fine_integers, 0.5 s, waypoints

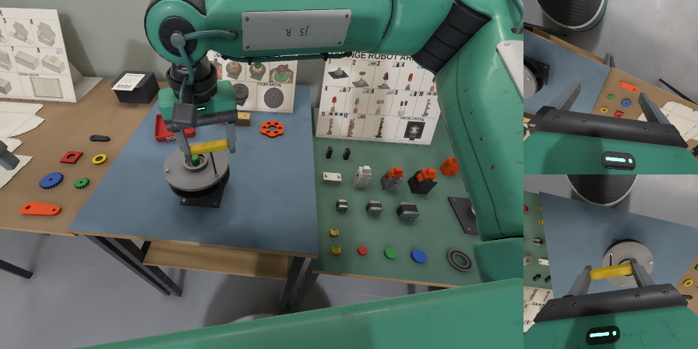R 457 45 186, 1 0 -100, -13 99 0, 71. L 421 400 235, 0 0 -100, 0 100 0, 110. Base. Camera 130 -8 492, 63 -9 -77, -14 -99 0
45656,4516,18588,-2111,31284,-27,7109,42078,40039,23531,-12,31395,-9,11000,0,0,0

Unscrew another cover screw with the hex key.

45764,4520,19250,11750,29055,-9,6111,42043,40043,23567,-10,31392,-2,11000,0,5,5
